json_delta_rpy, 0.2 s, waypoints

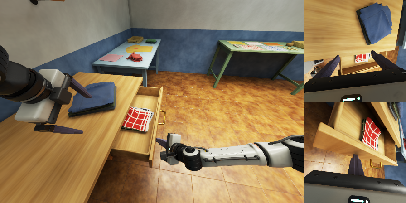R 448 -38 711, 62 42 -67, 77 -14 62, 0. L 409 258 1002, 42 0 -91, 91 0 42, 128. Base. Head 0 42. Camera 153 -1 1287, 74 0 -67, 0 -100 0

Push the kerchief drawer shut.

{"right": {"position": {"x": 4.1, "y": 31.8, "z": 1.9}, "rotation": {"roll": 0.9, "pitch": -0.2, "yaw": 0.8}}, "left": {"position": {"x": 0.2, "y": 0.6, "z": -0.6}, "rotation": {"roll": -0.1, "pitch": 0.0, "yaw": 0.0}}}
